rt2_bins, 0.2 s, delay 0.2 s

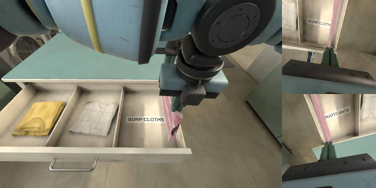R 579 -94 904, 6 0 -100, 6 100 0, 2. L 415 -93 904, 8 0 -100, -7 -100 -1, 2. Base. Head 0 48. Camera 239 0 1151, 67 0 -74, 0 -100 0

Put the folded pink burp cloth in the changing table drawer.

0 128 126 115 128 128 133 255 128 124 115 129 128 134 255 128 128 128 128 128
